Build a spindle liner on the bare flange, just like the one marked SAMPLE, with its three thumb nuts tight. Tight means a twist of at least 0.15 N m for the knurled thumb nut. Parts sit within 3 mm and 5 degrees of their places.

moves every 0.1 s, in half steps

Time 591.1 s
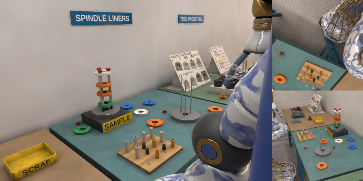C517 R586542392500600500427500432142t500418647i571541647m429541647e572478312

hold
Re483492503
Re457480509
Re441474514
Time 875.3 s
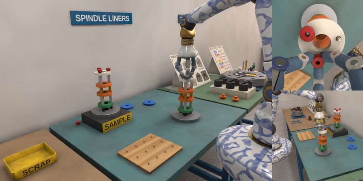C517 R558558493500600500577500436016t500485646i514508646m487509647e604473430

hold
R499498498500504500500t500510496i491494495m509492495
Rt500508496i493495496m507493496
hold
Rt500507497i494496497m506494497
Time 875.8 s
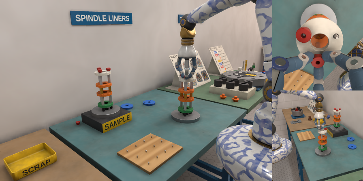C517 R558558493500600500574500432017t500484647i515508647m487509647e604473429

R500498500500494500500t500502499i497499499m502498499
R500498500500484500500t500499500i500501500m499500500
R500498500500448500500t500499500i501501500m499501500
R500498500500412500500t500498500i502500500m499501500
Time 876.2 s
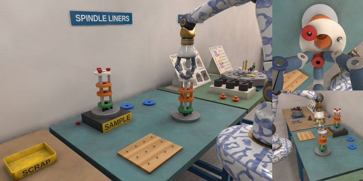C517 R558558493500600500588500453020t500483647i516510647m485510647e604473430

R500498500500392500500t500498500i502500500m498501500
R502500499501388502500t500495500i504501500m496502500
R502500499501388502500i502501500
R500500500500388500500t500497500m497500500
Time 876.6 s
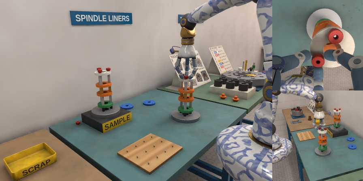C517 R558558493499600500595500531027t500478647i519510647m482512647e605473430

R500500500500388500500e512502512
R500500500500388500500
R503498501500388500500
R500500500500388500500
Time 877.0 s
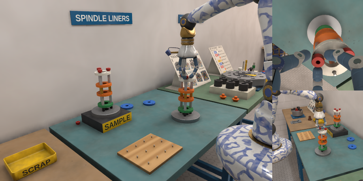C517 R558558493500600500542500591028t500478647i519510647m481511647e607473432

R500500500500388500500
R500500500500388500500
R500500500498388501500
R500500500498388501500e514504513
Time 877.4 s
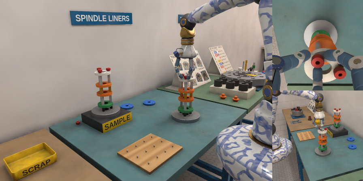C517 R558558493500600500463500593028t500478647i519510647m481511647e608474433

R501500502501388502500
R501498502501388502500
R500498500500386500500
R500500500500388500500
